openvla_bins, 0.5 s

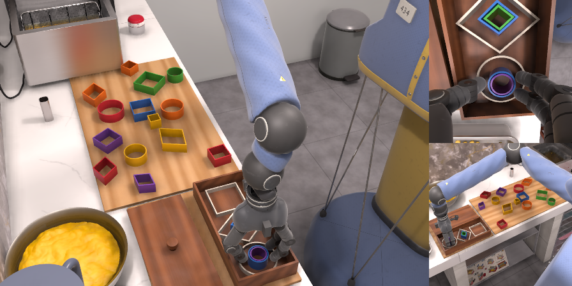R 94 238 1089, 2 72 69, 97 -18 16, 46, tips 0 -35 177, 15 33 178, -15 34 178. Base. Camera 958, 0 -75 -67

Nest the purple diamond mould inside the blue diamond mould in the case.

118 103 118 128 127 127 95 128 123 128 128 133 128 128 132 128 128 128 128
